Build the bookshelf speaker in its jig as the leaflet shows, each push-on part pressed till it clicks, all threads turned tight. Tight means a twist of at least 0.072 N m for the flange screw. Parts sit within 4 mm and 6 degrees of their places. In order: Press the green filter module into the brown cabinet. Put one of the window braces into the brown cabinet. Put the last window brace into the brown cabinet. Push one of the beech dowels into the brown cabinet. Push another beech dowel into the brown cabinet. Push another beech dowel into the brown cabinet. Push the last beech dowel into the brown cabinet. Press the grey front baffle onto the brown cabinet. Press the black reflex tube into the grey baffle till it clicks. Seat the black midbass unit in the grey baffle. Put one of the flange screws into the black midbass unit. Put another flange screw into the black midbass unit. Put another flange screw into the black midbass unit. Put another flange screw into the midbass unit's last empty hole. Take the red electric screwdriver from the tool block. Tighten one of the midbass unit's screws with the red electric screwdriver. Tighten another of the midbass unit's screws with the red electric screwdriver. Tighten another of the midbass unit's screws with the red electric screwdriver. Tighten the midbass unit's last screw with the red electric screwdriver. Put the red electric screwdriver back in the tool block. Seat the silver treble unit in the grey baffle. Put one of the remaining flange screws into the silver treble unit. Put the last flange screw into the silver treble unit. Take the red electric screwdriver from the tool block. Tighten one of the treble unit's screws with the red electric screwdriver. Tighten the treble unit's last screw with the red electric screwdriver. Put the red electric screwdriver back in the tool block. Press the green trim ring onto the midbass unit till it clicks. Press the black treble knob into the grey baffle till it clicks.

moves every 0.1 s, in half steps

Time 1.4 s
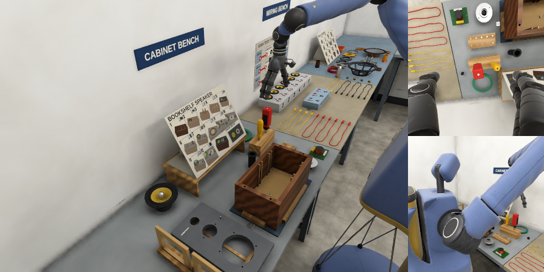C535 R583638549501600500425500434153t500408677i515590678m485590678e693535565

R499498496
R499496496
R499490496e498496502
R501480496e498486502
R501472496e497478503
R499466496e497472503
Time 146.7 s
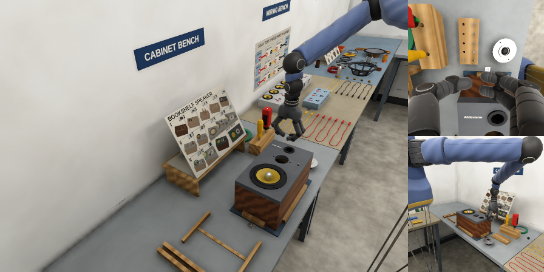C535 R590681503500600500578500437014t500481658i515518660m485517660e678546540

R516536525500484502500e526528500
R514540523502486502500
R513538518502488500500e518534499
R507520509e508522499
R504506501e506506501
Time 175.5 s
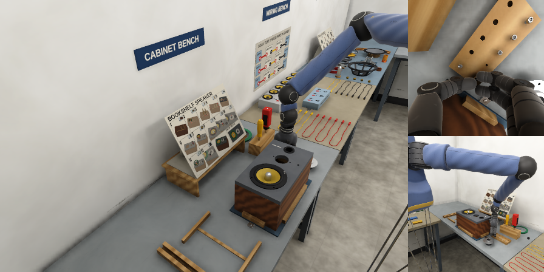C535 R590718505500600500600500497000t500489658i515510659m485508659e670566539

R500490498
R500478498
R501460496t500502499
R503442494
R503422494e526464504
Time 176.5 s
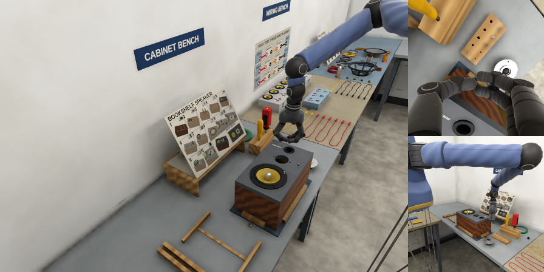C535 R591685500499600500600501497000t500490658i515510660m485508659e681553540

R492410442e484470499
R482422428500502498500e464472500
R467438419
R453452417
R442470415
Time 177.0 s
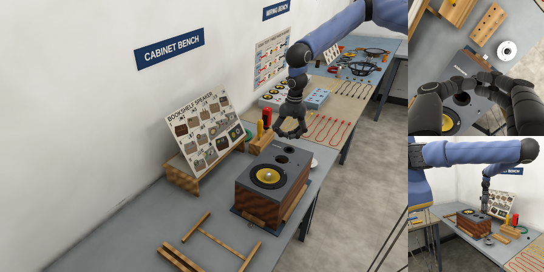C535 R583665481499600501600501496000t500490658i515509660m485508659e668546540

R436484414e387490485
R431492415e386492480
R428494421e389492475
R426496422498502500500e393494472
R421498426e389470463
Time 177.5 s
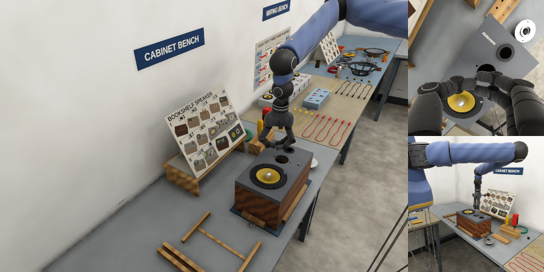C535 R566664462500600500600500496000t500490658i515509660m485508659e636542533

R428508435e399476460
R440518447i500497498e424500469
R462532463e451524479
R481538481e473528489
R495530493
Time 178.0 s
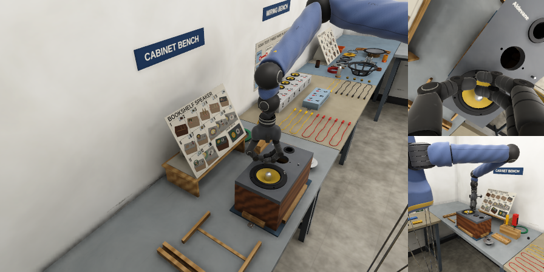C535 R552672450501600500600499495000t500490658i515509660m485508659e615542525

R502514498
hold
hold
hold
R501498496
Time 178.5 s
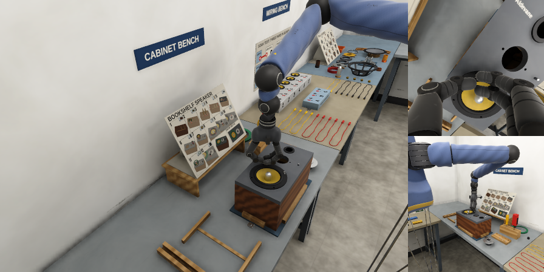C535 R552673450500600500600500495000t500490658i515509660m485508659e615543525

hold
R501498496
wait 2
R503498496
hold
R500500498
R500502500
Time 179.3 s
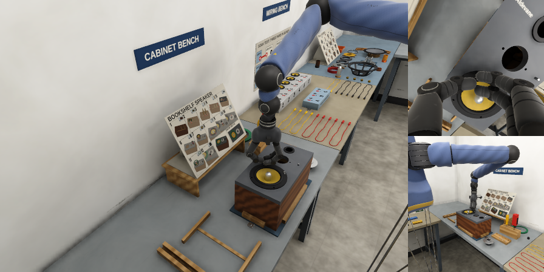C535 R552673450500600500600500495000t500490658i515509660m485508659e615544525

R502506498
R502508498
R500506498
R501502496
hold
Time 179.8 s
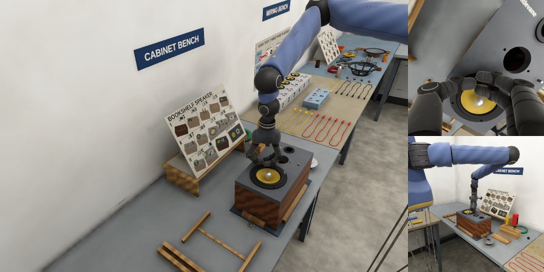C535 R552675450500600500600500495000t500490658i515509660m485508659e615545525

hold
hold
R500504498
R499510496
R501508496t500501500i500496498
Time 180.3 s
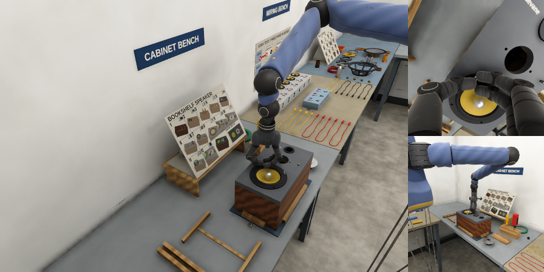C535 R552677450500600500600500495000t500489658i515509660m485508659e614546525

hold
R501498496
hold
Ri500497498
Rt500501500i500499499
Rt500499500i500501500m500501500
Rt500497500i500502500m500503500
Rt500496500i500504500m500504500
Rt500495500i500505500m500505500
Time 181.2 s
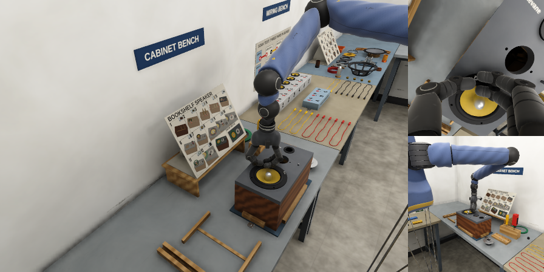C535 R552677450500600500600500495001t500487658i515512660m485510659e614546525

Rt500493501i500506501m500506501
Rt500493501i500504500m500506501
hold
Rt500499500i500501500
Rt500501500m500502501
hold
Rt500501500
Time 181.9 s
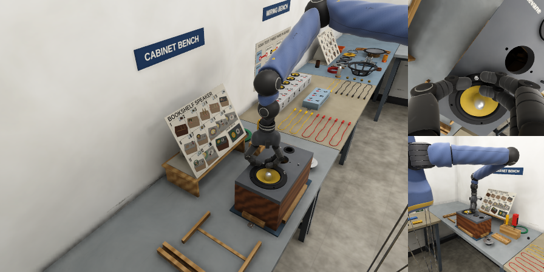C535 R552677450500600500600500495015t500480659i515517660m485517659e614546525

hold
Rm500502501
R500494498
R502476498m500502502
R506458503m500500501
R513450520m500499500
R525454543m500499499
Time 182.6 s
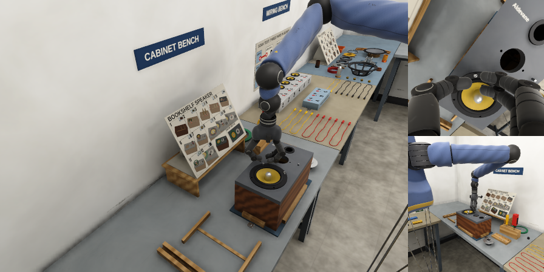C535 R553670452500600500600500495015t500481659i515517660m485518661e618542526

R535466567e583478535
R543480582e597486537
R548486589e600494533
R547488591e600500529
R545490591e599502525
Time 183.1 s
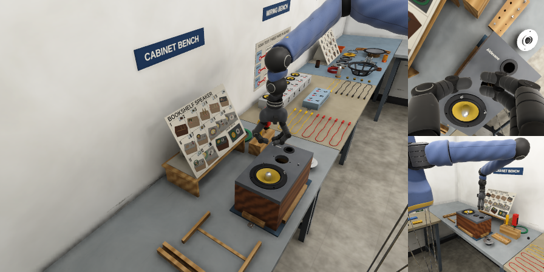C535 R564665474500600499600500495014t500481659i515517660m485518660e643539535

R548496589e598508521
R546506587e594512518
R546520587e583516512
R541540580
R535558569
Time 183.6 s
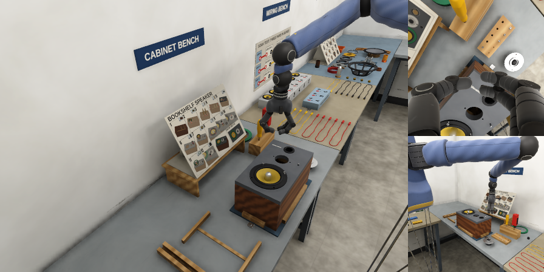C535 R576670498500600499600500495014t500481659i515517660m485518660e666542539

R529574556
R525586543
R519594532e504540503
R513596520e490536500
R506596511
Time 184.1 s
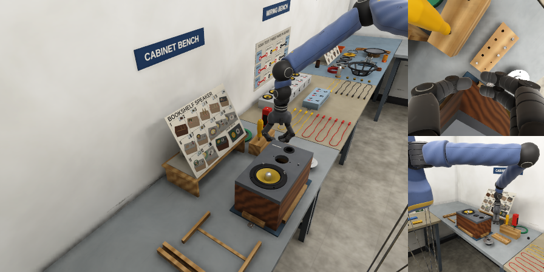C535 R581693510501600499600499495014t500481659i515517660m485518660e668551540

R505592505
R502574500e492546499
R502556498e502548498
R502530498e506532499
Re504516499
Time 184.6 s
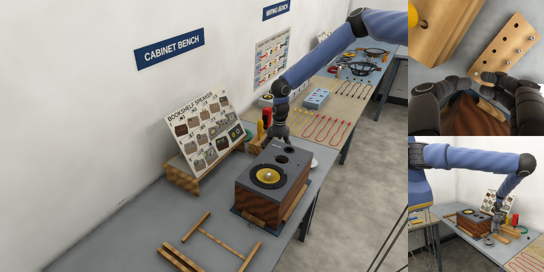C535 R582711511501600499600499495014t500481659i515517660m485518660e666562539

R501496496
hold
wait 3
R500496498
hold
hold
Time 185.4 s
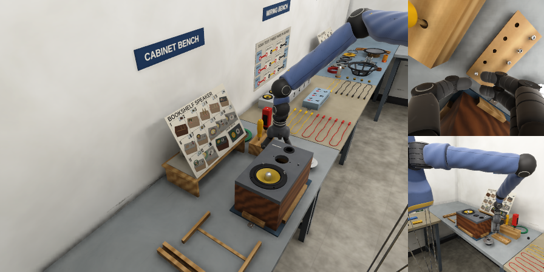C535 R582712511500600500600500495014t500481659i515517660m485518660e666563539

hold
R500508498
R500522498
R500528498
R500522498
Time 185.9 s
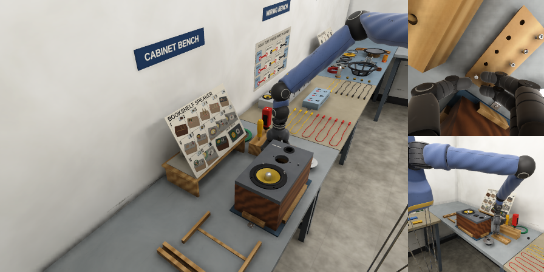C535 R582717511500600500600500495014t500481659i515517660m485518660e664565539

R500510498
hold
hold
Rt500504500i500496500m500496500
Rt500505500i500495500m500495500
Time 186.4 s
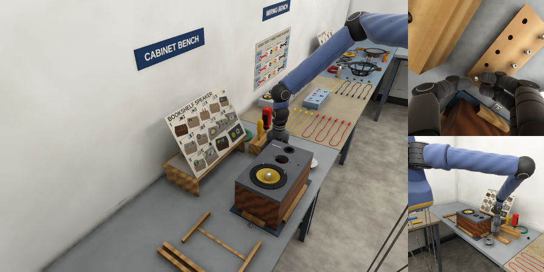C535 R582718511500600500600500495011t500483659i515515660m485516660e664566539

Ri500495500m500495500
Rt500504500i500495500m500495500
Rt500504500i500495500m500495500
Rt500504500i500495500m500495500
Rt500499500i500499500m500499500
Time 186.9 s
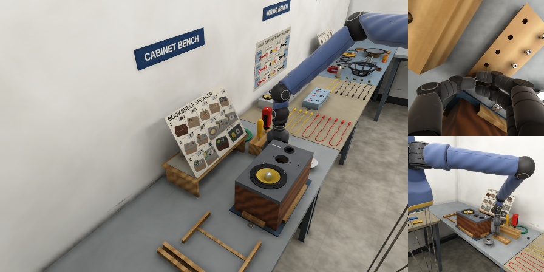C535 R582718511500600500600500495000t500488659i515510660m485509660e664566539

Rt500500499i500499499m500500499
Rt500502498i500498498m500499499
Rm500499499
Rt500503499i500498499m500498499
R501496496
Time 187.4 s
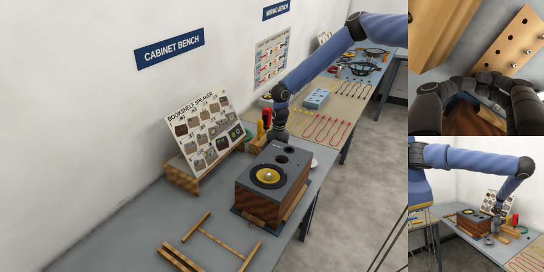C535 R582718511500600500600500495000t500489658i515509659m485507659e664566539

R501484496
R500470498i500498499
R498448498i500497499
R494428497e515466505
R486410500502502500500t500502499e510458504
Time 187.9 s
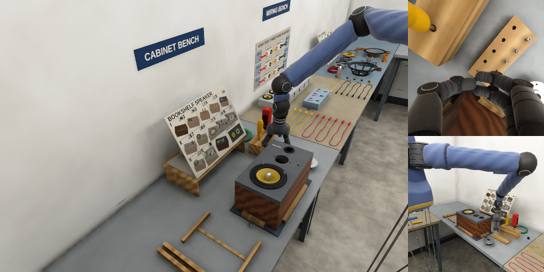C535 R581706511499600500600501495000t500489658i515509660m485507659e667561540

R472400499500504500500
R456400496500504498500
R442408492500506498500
R430416482500506498500
R426426471500508498500
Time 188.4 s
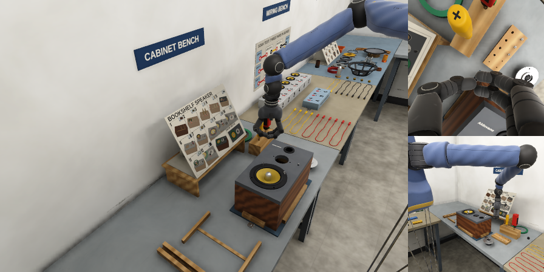C535 R567682509499600500600501490000t500489658i515509660m485507659e663552539

R425434453500508498500e425472489
R430442437500510500500e425470487
R436448424500510500500
R445456416500510500500
R453464409500510500500
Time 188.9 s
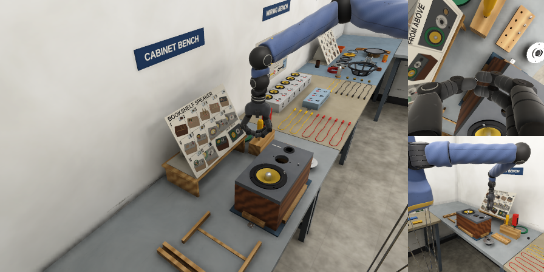C535 R550669491500600501598501481000t500489658i515509660m485507659e643545536

R458468403498510500500e429488478
R465470399498510500500e425484473
R471470398500510500500e424462469
R477472395500508500500e425464467
R478474393500510500500e428478467
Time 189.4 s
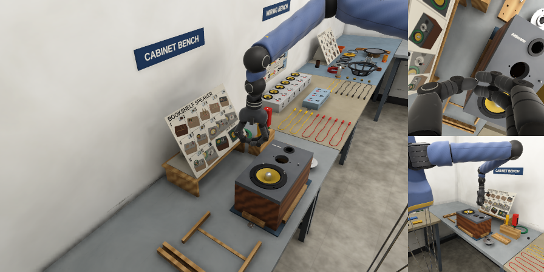C535 R541661465500600501596501472000t500489658i515509660m485507659e622538528

R482480391498510500500e431494466
R486486392498510500500e429502462
R488498392498510500500e428510459
R491512397498510500500
R494532416500508500500
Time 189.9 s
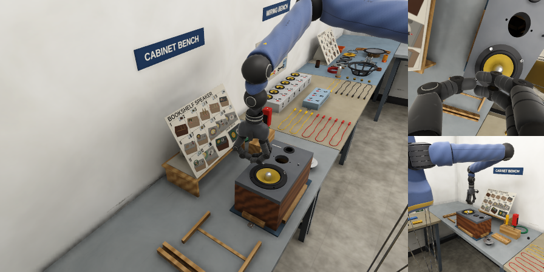C535 R537661440500600500593500464000t500489658i515509660m485507659e602538517

R496548440500506500500
R498554467
R501548484
R503528494
hold
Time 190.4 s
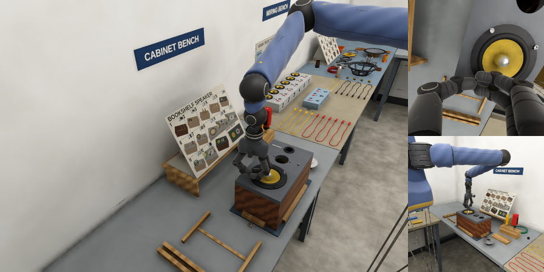C535 R537673432500600500592500461000t500489658i515509660m485507659e594547512

hold
R501498496
hold
hold
hold
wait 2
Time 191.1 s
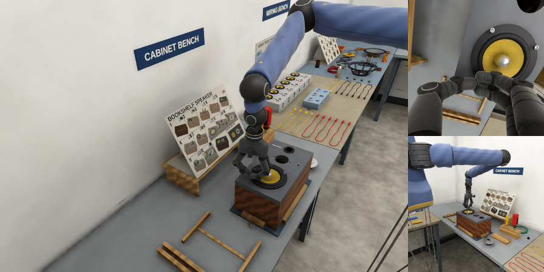C535 R537673431500600500592500461000t500489658i515509660m485507659e594547512

R502500498
R504500501
R502500500
hold
R500498498
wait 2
R503498496
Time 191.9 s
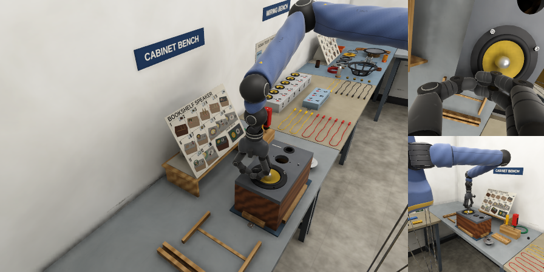C535 R537674432500600500592500461000t500489658i515509660m485507659e595547513

R503500496
R503504496e500498500
R500508498e502500502
Re504508503
hold
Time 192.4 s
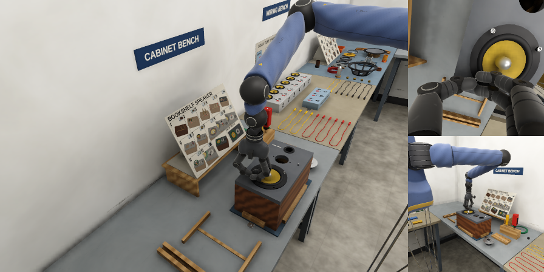C535 R537675432500600500592500461000t500489658i515509660m485507659e594548513

hold
R501496496
hold
hold
hold
R501496496
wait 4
R498500498
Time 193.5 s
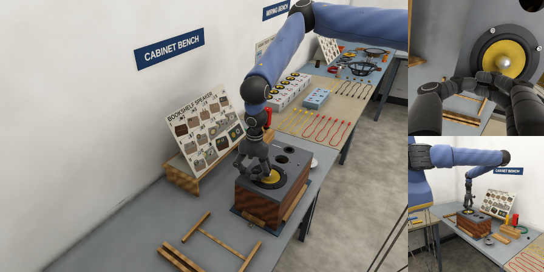C535 R537675432500600500592500461000t500489658i515509660m485507659e594548512

R498506498
R499510496
R501506496
hold
R501498496
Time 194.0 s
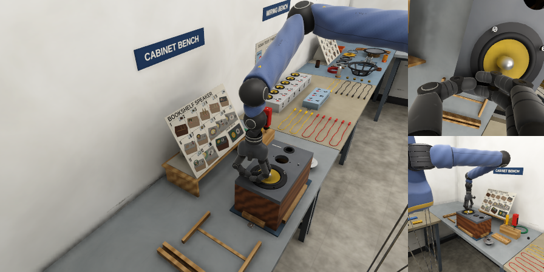C535 R537677432500600500592500461000t500489658i515509660m485507659e594549512

hold
Ri500498499
Rt500501500i500499500
Rt500499500i500501500m500501500
Rt500497500i500502500m500503500
Rt500496500i500504500m500504500
